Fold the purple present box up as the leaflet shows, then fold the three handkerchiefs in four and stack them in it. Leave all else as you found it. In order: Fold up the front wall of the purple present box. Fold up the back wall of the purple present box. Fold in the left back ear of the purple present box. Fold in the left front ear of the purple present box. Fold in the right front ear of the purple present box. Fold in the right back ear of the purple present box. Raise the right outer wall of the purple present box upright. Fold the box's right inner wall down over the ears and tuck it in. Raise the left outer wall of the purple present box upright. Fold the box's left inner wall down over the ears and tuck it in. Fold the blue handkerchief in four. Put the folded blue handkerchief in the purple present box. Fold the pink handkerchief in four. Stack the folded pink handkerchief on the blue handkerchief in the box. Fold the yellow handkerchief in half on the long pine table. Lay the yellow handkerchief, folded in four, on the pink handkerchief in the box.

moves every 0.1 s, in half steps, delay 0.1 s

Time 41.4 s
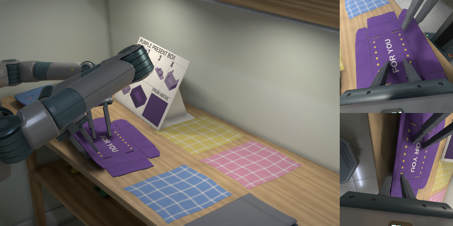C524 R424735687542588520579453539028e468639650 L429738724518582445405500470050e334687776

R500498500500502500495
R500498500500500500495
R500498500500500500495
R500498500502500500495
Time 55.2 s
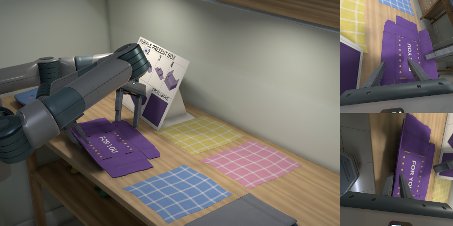C524 R414735704532588535580455540020e464639656 L451730735490576436430449451079e377677750

R489500519504498502500 L483494511496496504500
hold
hold
R500498500500500500492
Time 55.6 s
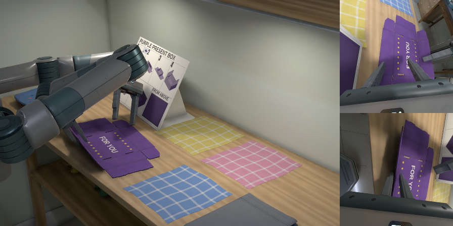C524 R412735708530587538580455540020e464640657 L449729738490574434433446450079e376678752

R500498498
R500498498500500500495
hold
R498498498500500500497
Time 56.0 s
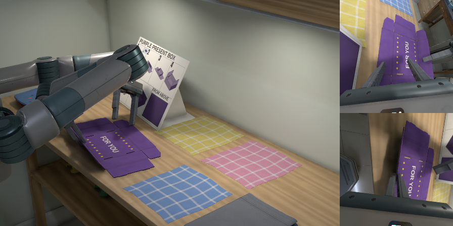C524 R412735708530587538580455540007e464641657 L448729738490574434433446450079e375678752

hold
L498498498
hold
R498502498500500500497
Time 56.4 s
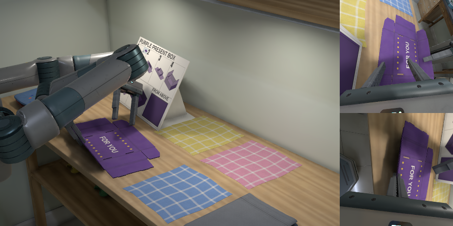C524 R412734708531587538580455540002e464640657 L448729738490574434433446450079e376678752

hold
hold
hold
R498502496498496502500
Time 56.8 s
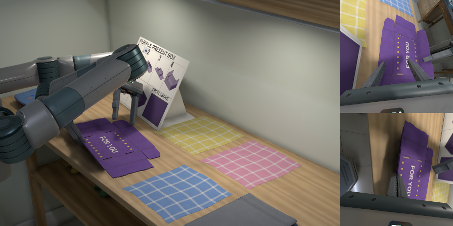C524 R412734708531587538580454539002e463640657 L449729738490574434433446450079e376678752

R496502496498496504500
R494500494496492506500
R494500494496492506500
R491500493495490508500
